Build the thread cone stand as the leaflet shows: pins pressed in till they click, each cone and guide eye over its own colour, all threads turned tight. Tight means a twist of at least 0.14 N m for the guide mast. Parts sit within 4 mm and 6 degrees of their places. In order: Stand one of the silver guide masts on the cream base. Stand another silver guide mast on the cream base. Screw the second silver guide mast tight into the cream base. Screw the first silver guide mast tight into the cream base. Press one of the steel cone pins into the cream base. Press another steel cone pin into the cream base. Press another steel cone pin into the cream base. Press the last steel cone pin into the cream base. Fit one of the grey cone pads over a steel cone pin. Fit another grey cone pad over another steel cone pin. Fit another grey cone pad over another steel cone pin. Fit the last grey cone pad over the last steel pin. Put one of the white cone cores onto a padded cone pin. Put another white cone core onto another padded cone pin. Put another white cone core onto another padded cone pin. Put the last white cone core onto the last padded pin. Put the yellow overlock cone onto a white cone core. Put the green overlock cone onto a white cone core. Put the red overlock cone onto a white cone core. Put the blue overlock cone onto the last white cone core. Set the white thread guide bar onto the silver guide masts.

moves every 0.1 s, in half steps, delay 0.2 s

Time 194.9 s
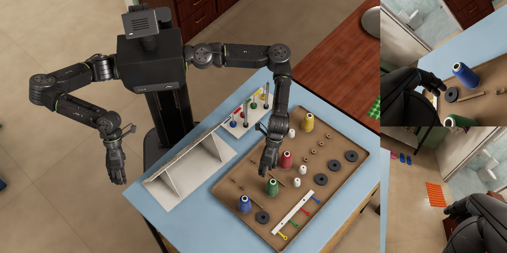C558 R399850426500600500506500400081t513490603i518589604m503590605r489590602l476588586e331800487 L532898447501600501539499592069t513502605i520420605m506420605r492467556l482468550e551843541

hold
hold
hold
hold
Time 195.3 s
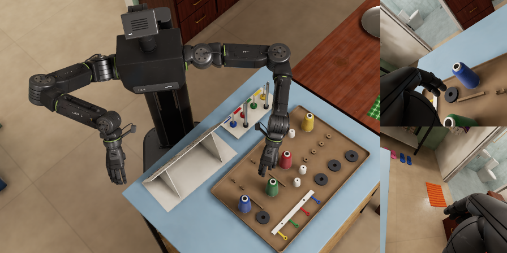C558 R400850427500600500506500400081t513490603i518589604m503590605r489590602l476588586e331799487 L532898448500600501539499592069t513502605i520420605m506420605r492467556l482468550e551842541

L515492505500492500500
L536490511500484500500
L564500517500470500500
L580516521500462500500
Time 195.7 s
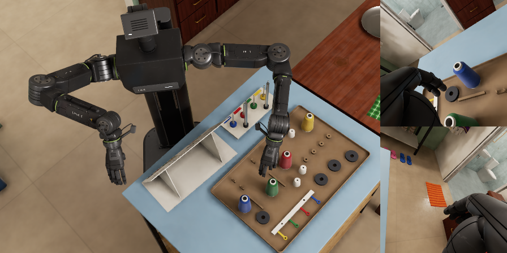C558 R400850427500600500506500400081t513490603i518589604m503590605r489590602l476588586e331800487 L535898448500600501535499594069t513502605i520420605m506420605r492467556l482468550e551842542

L586526521498456499500
L586530521498454499500
L580528519499454497500
L578526520501454498500
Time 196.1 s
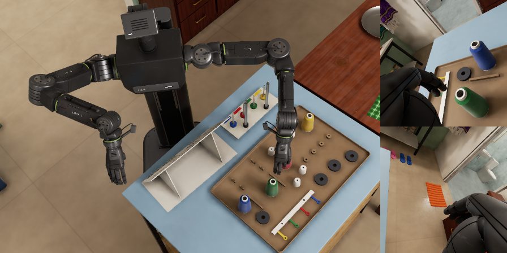C558 R400850427500600500506500400081t513490603i518589604m503590605r489590602l476588586e331800487 L549901452500600500511500599069t513502605i520420605m506420605r492467556l482468550e552840547

L574526519501454498500
L574526519500454500500
L572524518498454499500
L572524518499454497500
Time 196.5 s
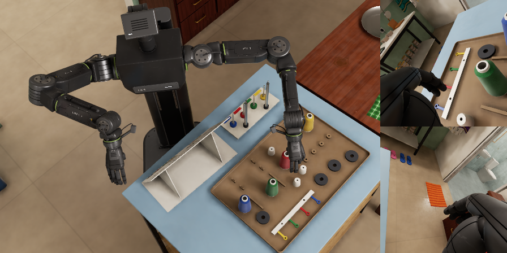C558 R400850427500600500506500400081t513490603i518589604m503590605r489590602l476588586e331800487 L563906455500600501483499599069t513502605i520420605m506420605r492467556l482468550e552839548

L572524520499452497500
L572524518501452498500
L572524518500454500500
L572524518501454498500
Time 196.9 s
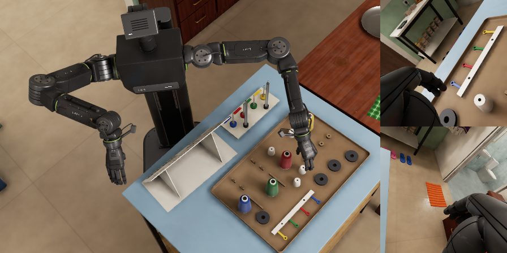C558 R400850427500600500506500400081t513490603i518589604m503590605r489590602l476588586e331800487 L576911458500600500456499590069t513502605i520420605m506420605r492467556l482468550e552840547

L574526519499454497500
L574526519499452497500
L579526518499452497500
L580526519501454498500
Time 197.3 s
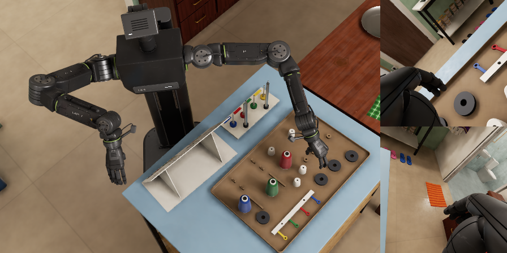C558 R400850427500600500506500400081t513490603i518589604m503590605r489590602l476588586e331800487 L589916461499600500433500574069t513502605i520420605m506420605r492467556l482468550e552843544

L582528519501456498500
L582528519501458498500
L572526518499464497500
L557520514501472498500
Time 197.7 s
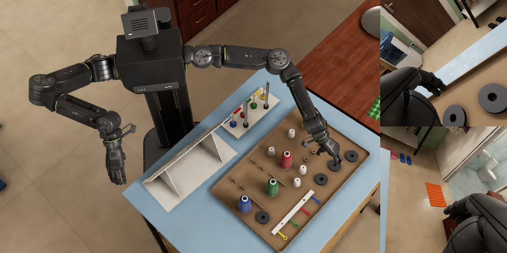C558 R400850427500600500506500400081t513490603i518589604m503590605r489590602l476588586e331800487 L604921464499600500416500554069t513502605i520420605m506420605r492467556l482468550e551848538

L533512510501484498500
hold
hold
hold
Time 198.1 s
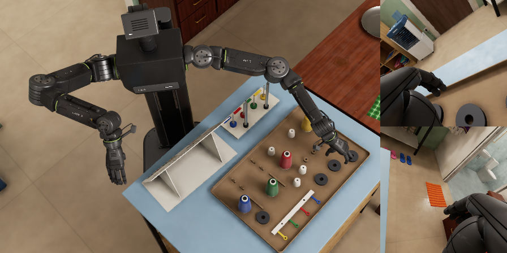C558 R400850427500600500506500400081t513490603i518589604m503590605r489590602l476588586e331800487 L612924466500600500410500543069t513502605i520420605m506420605r492467556l482468550e549853533

L498518499
L498538499
L499560497
L499570497e478542456
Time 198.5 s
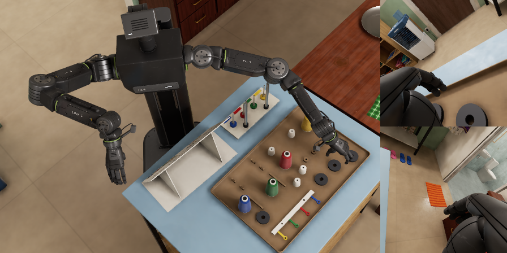C558 R400850427500600500506500400081t513490603i518589604m503590605r489590602l476588586e331800487 L612927465500600500410500543069t513502605i520420605m506420605r492467556l482468550e548855532

L498564499
L497550501
L497528503
hold
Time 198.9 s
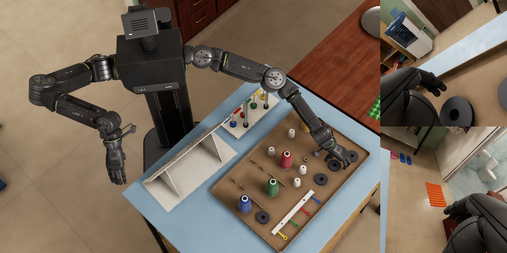C558 R400850427500600500506500400081t513490603i518589604m503590605r489590602l476588586e331800487 L612938465500600500410500543069t513502605i520420605m506420605r492467556l482468550e545861526

hold
hold
hold
Lt500495500i500506500m500505500
hold
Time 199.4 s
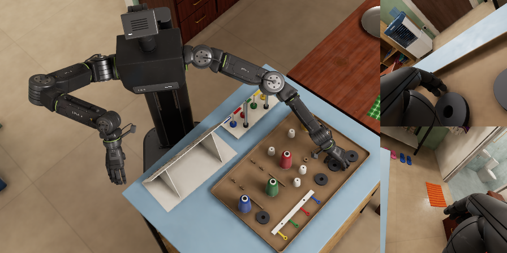C558 R400850427500600500506500400081t513490603i518589604m503590605r489590602l476588586e331800487 L612940465500600500410500543069t513502605i520420605m506420605r492467556l482468550e544862525

Li500506500m500505500
L497498501t500496500i500506500m500505500
Lt500496500i500506500m500505500
Lt500496500i500506500m500505500
Lt500496500i500506500m500505500
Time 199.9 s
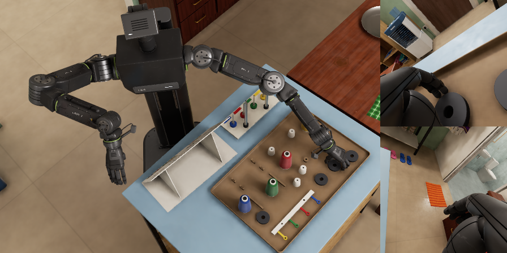C558 R400850427500600500506500400081t513490603i518589604m503590605r489590602l476588586e331800487 L612940465500600500410500543057t513496605i520429605m506424605r492467556l482468550e544863524

Lt500496500m500505500
Lt500501500i499500500m500505500
Lt500501500m500505500
Lm500505500
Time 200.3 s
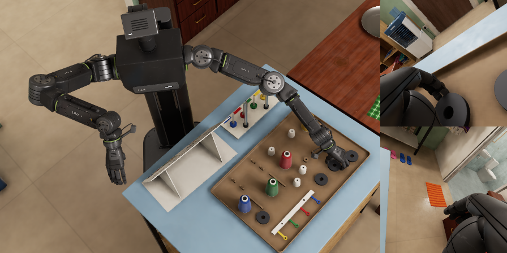C558 R400850427500600500506500400081t513490603i518589604m503590605r489590602l476588586e331800487 L612940465500600500410500543050t513494605i520432605m506430605r492467556l482468550e544863524

hold
Lt500496500i500502500m500501500
Lt500490500i500504500m499502500r500499498l500499499
Lt501486499i500506499m499504499r500500497l501500498
Lm499505499
L497484503t500487499i500507499m500507499r500500498l501500498
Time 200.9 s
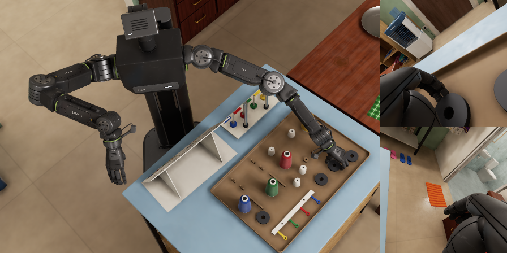C558 R400850427500600500506500400081t513490603i518589604m503590605r489590602l476588586e331800487 L612940465500600500410500543048t513493605i520433605m505433605r492466554l482467549e544863524

L496460505r500500498l501500498
L486432516r500500498
L467410533i499507500r500500498l500500498
L449404552
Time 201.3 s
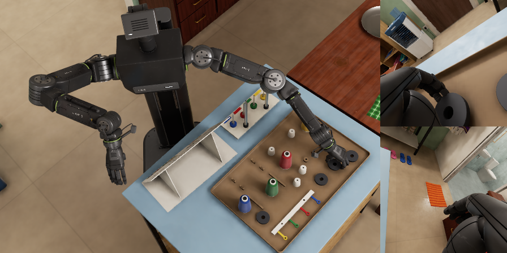C558 R400850426500600500506500400081t513490603i518589604m503590605r489590602l476588586e331800487 L611935465500600500410500543047t512493604i520433605m506433605r492466552l483467546e547858529

L435408568r500500498l500500498
L426414575499500502500
L422418578r500499498l500499499
L425422577
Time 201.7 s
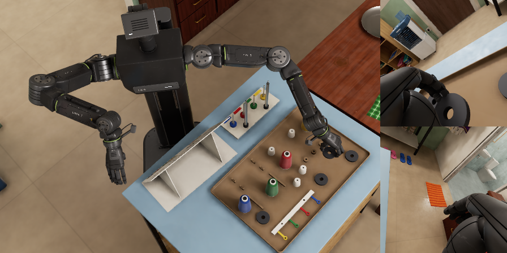C558 R400850427500600500506500400081t513490603i518589604m503590605r489590602l476588586e331800487 L602919475502600500410501543047t512493604i520433605m506433605r492467550l483467544e552841547

L428428574
L436436564
L449450552r499499499l500499499
L464466536
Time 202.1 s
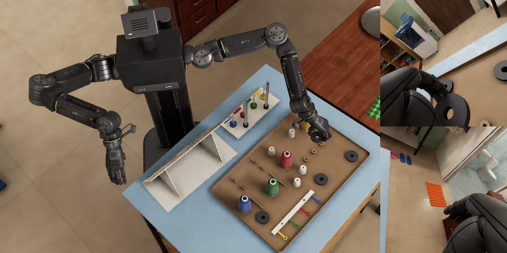C558 R400850427500600500506500400081t513490603i518589604m503590605r489590602l476588586e331800487 L590906487501600499410502543047t512493604i520433605m506433605r492466548l482466544e549827562

L480482520
hold
hold
hold
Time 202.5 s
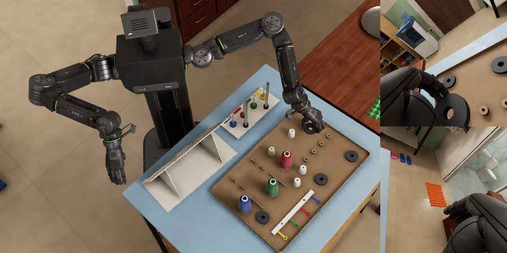C558 R400850427500600500506500400081t513490603i518589604m503590605r489590602l476588586e332800487 L585902492501600500410501543047t512493604i520433605m506433605r491465548l482465543e547822567

hold
B497498500
B489491501
B478481502
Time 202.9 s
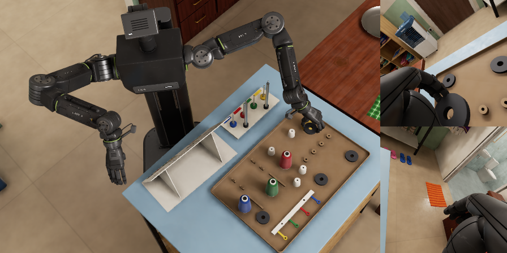C558 R400850427500600500506500400081t513490603i518589604m503590605r489590602l476588586e331800487 L585903492500600500410500543047t512493604i520433605m506433605r491465548l482465543e547822567

B468472503
B461465503
B457462503
B457462504
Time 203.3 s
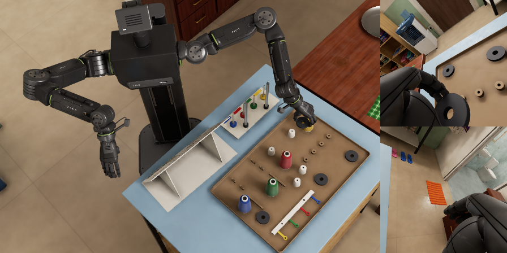C558 R389850439500600500507500400081t513490603i518589604m503590605r489590602l476588586e319800499 L574902505500600500409500542047t512493604i520433605m506433605r491465548l482465543e535821580

B461465504
B467471503
B476479502
B487489501
